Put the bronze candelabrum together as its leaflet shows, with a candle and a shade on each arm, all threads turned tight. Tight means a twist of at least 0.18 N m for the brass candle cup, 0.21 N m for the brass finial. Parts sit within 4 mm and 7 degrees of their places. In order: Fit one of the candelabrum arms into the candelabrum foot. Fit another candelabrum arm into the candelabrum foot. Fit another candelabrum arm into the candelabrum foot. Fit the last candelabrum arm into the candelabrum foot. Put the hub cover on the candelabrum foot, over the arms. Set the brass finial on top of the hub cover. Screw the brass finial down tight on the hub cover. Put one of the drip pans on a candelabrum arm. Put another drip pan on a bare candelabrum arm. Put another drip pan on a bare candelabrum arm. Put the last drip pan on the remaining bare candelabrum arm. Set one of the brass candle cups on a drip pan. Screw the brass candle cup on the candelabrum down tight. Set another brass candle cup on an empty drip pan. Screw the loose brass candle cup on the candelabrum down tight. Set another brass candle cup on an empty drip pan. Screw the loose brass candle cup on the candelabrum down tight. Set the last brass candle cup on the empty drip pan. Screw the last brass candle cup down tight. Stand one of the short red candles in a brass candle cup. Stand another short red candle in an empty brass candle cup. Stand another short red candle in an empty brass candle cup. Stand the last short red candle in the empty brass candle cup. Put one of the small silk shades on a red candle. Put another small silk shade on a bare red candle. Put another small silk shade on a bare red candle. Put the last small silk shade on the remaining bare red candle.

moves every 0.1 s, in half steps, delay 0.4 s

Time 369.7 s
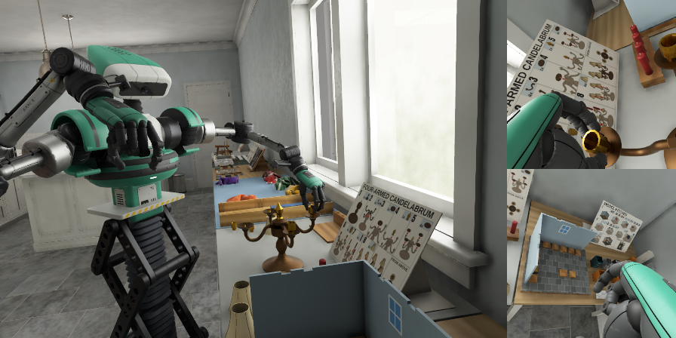C509 R443520402500600500593500462040t515509617i515585618m506543574r490540566l478539559e354524412 L546586533503600498439503579027t515474624i524431625m506432624r489457556l478459551e486518622

L502496499503482505500r500500502l501501503
L500498500502456503500r500500502
L500498500501432502500r500500502l501500502
L499500498500416500500r500500502
L502498499500406500500r500500502
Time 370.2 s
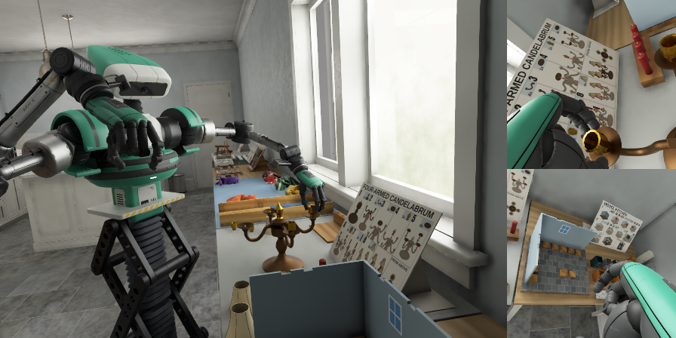C509 R443520402500600500593500462040t515509617i515585618m506543574r490540566l478539559e354524412 L546586533501600500437501578036t515479624i524428625m506428625r490460562l478462557e487518622

L502498499502402499500l500499501
L502500499502402499500
L502500499502402499500
L500500500502402499500e534522420
L500500500503406501500
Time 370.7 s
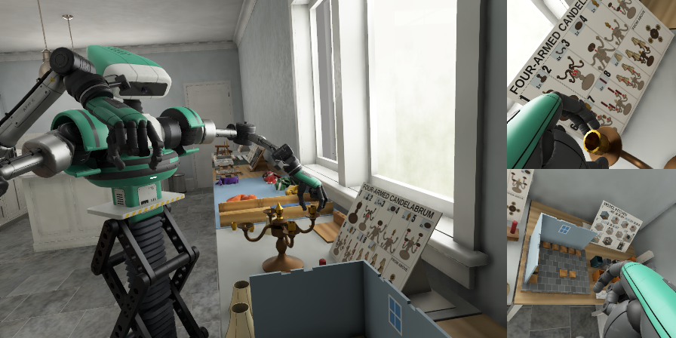C509 R443520402500600500593500462040t515509617i515585618m506543574r490540566l478539559e354524412 L547586533500600500402500521036t515479624i524428625m506428625r490460565l479462559e491522615

L500500500501412502500
L498500501501434502500e515512442
L498500501503462501500
L498498501502484499500
L498500501500494500500
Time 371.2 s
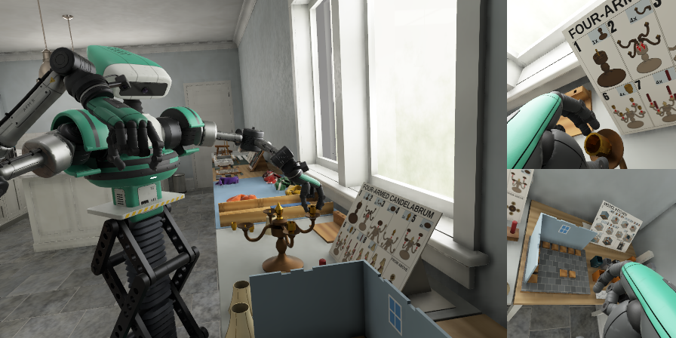C509 R443520402500600500593500462040t515509617i515585618m506543574r490540566l478539559e354524412 L547586533501600500420500440036t515479624i524428625m506428625r490460566l479461560e498528597

hold
hold
L498500497500486500500
L496500493500472500500t500498500i500503500m500503500
L498500494500464500500t500496500i500505500m500505500
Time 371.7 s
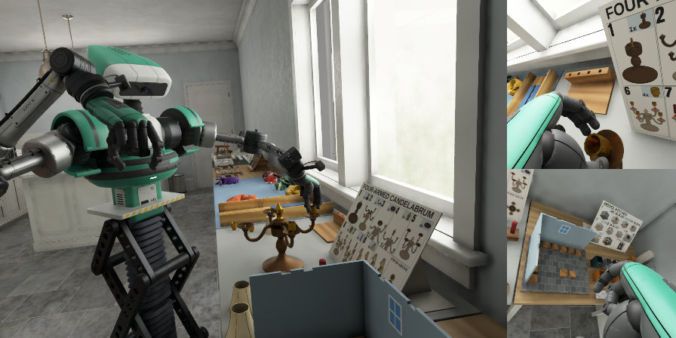C509 R443520402500600500593500462040t515509617i515585618m506543574r490540566l478539559e354524412 L547586533501600500438500422036t515479624i524428625m506428625r490460566l479461560e499529592

L501500497500466500500m500505500
L500500500500478500500t500497500i500505500m500505500
Lt500497501i500504500m500501500
L498498501500506500500
L497498499500520500500t500496500i499500500m500499500
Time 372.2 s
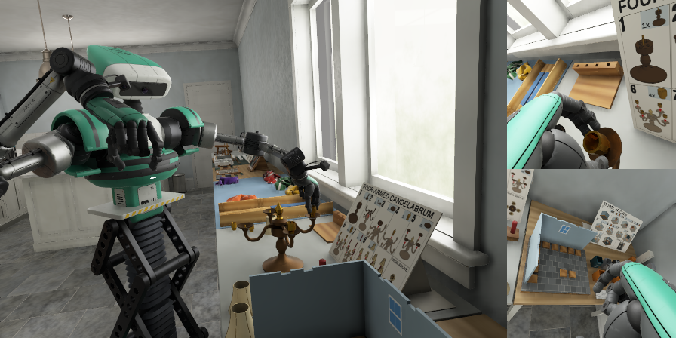C509 R443520402500600500593500462040t515509617i515585618m506543574r490540566l478539559e354524412 L546586532501600500454500411029t515476624i524431625m506432625r490460566l479461560e500531587

L500500500500552500500t500496499i499503499m500504499
L498500501500584500500t500493498i499506499m500506498r500500497l500500497e491474570
L498500501500602500500t500493498m500507498l501500497
L498498501500604500500t500492497r500500497
L498500501500604500500t500491497i499506498r500500497l501499498
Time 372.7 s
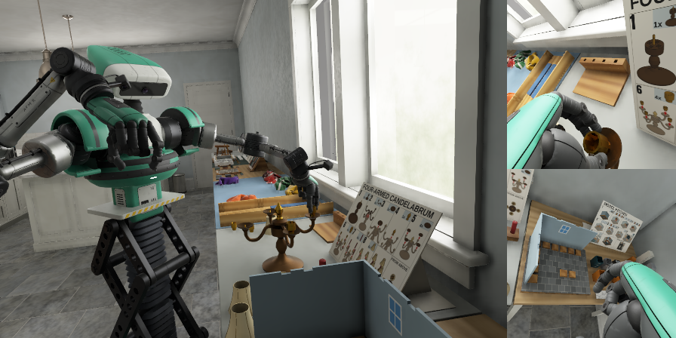C509 R443520402500600500593500462040t515509617i515585618m506543574r490540566l478539559e354524412 L546586532501600500451500413024t516472625i524433626m506433626r490460566l479461560e500530590

L498500501498604501500l500500498
L497498502498606501500t499489497i499506498m499506498r500500497l500500498
L497498502498604501500t500487497i499507498m499507498r500500497l500500498
L499498503498598501500t500486496m500507497l500499498
L499498503498592501500i499509498m500508497r500499498l500499498
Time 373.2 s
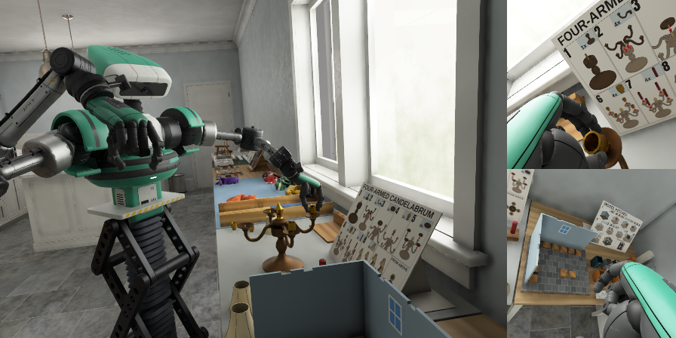C509 R443520402500600500593500462040t515509617i515585618m506543574r490540566l478539559e354524412 L547586533501600501401501484022t516472624i524435625m507435625r490460562l479460556e493523611

L501498502498586501500t499488497r500499498l500499498
L501498502498580501500
L502498503497576499500t500489497i499507497m500507497r500499499l500499499e506496494
L504498502499578498500t500490497i499506498m500506498
L504498502500582500500t500491497r500498499
